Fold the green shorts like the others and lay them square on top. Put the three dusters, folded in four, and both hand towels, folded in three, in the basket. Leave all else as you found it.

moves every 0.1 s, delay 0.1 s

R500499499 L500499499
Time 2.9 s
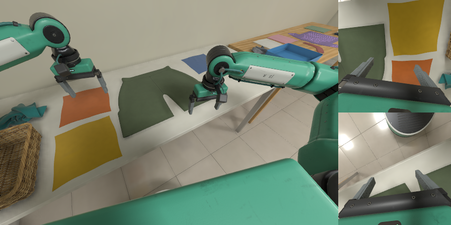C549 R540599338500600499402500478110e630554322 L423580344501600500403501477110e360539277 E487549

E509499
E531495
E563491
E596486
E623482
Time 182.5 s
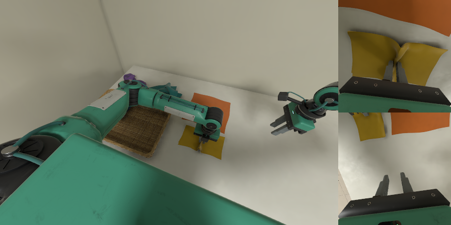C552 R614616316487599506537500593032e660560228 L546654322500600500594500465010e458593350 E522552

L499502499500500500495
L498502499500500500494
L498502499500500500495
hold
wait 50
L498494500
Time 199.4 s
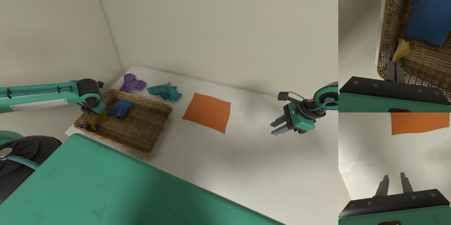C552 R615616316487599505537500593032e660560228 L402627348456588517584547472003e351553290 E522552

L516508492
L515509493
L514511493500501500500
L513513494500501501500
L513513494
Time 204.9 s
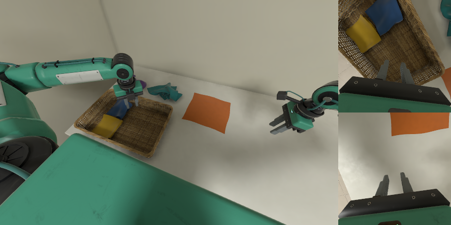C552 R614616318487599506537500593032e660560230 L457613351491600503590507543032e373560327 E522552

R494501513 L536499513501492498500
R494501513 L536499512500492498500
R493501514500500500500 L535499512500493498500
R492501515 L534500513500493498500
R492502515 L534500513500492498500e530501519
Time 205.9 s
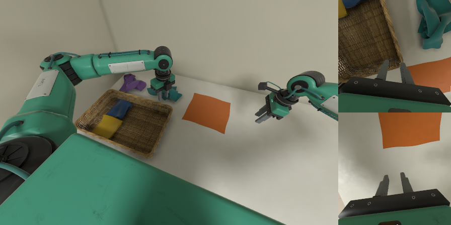C552 R606620334487599505538501592032e655562248 L495615366497600501574502567032e406564350 E522552

R491505516 L531500511500493498500
R490505516 L531500511500493498500
R490505517 L531501512500493498500
R490506518500501500500 L531503512500493498500e530502507
R489508519 L532507511500493498500e531503506
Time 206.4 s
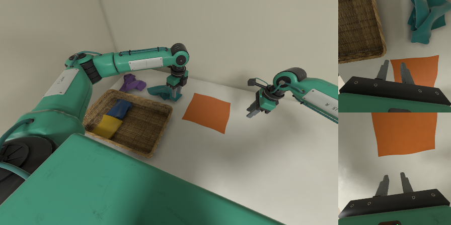C552 R601623343487599505538501592032e650564257 L513615373500600499564501577032e423566355 E522552

R487510521 L533512511500493498500e534506505
R486512522501501500500 L532517512500493499500
R487514522 L531520512500493499500
R488515521 L528523510500493498500
R488517519 L526524509500493498500
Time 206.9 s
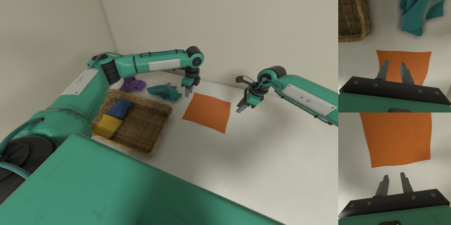C552 R595629355487599505540501592032e642567269 L531623380502600498553501585032e440569357 E522552

R489519515 L521525508500494498500
R491520512 L517526506500495498500
R493521509 L513527505500495498500
R495522506500501500500 L510526504500496498500
R496518503 L506521502500497499500e511509497
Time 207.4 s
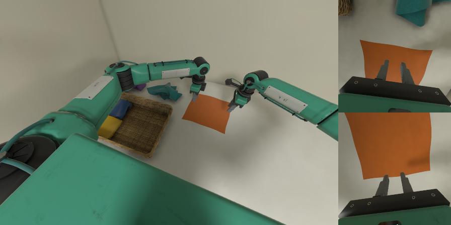C552 R590640364487599505540501592032e635573276 L542638385505600497543500590032e452577355 E522552

R498513501 L503515501
R499506500 L501507500
R499501500 L499502499
hold
hold
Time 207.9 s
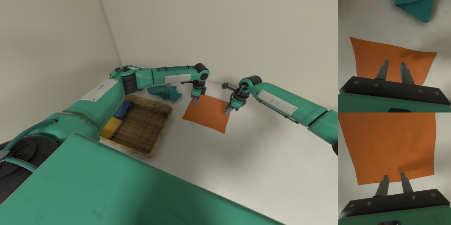C552 R589647365487599505540501591032e633576278 L544645386506600497541500591032e455580354 E522552

R499502498 L498503499
R498507497 L498507499
R497511496 L497511500
R497512497 L498512500
R498512498 L498512499
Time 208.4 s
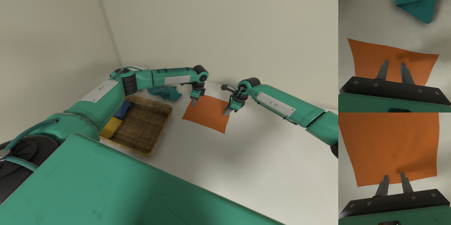C552 R588650364487599505540501591032e632577278 L544648386506600497541500591032e454582354 E522552

R499511498 L499511499
R500509498e497502502 L499509499
R500506499 L499506499
hold
R499501499
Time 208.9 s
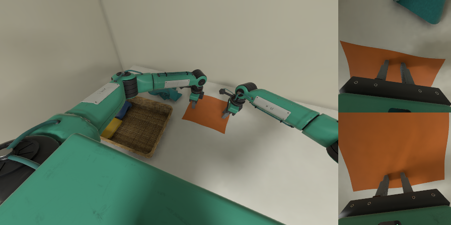C552 R588656364487599505540501591032e632579278 L543654386506600497541500591032e455585353 E522552

hold
hold
hold
R499502499500500500490 L500502499500500499490
R499502499500500500490 L500502499500500499490
R500502499500500500504 L499502500500500500503
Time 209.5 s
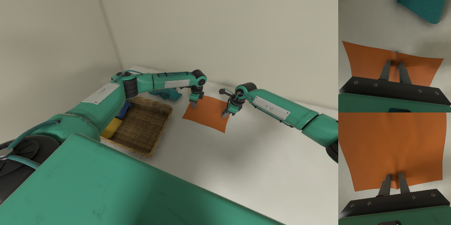C552 R588656364487599505540500591022e632579278 L543654386507600497540500591022e455585353 E522552

hold
L499502499
R499502499500500500490 L499502499500500500490
R500502499500500500490 L499502499500500500490
hold
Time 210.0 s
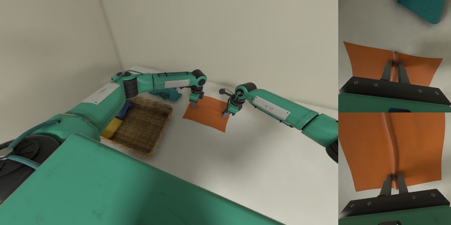C552 R588656364487599505540500591016e632579278 L543654386506600497540500591015e455585353 E522552

R500502499500500500503 L499502499500500500504
hold
hold
R500502498500500500490 L499502500500500500490
R500502498500500500490 L499502500500500500490
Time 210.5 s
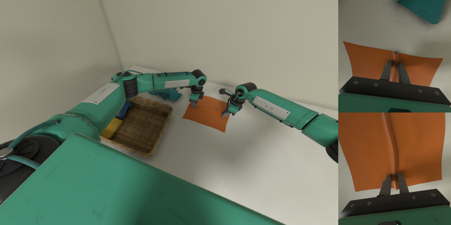C552 R588656364487599505540500591019e632579278 L543654386506600497540500591019e455585353 E522552

R500502499500500500493
R499502499500500500505 L500502499500500500505
hold
hold
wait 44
R500502499500500500493 L499502499500500499493
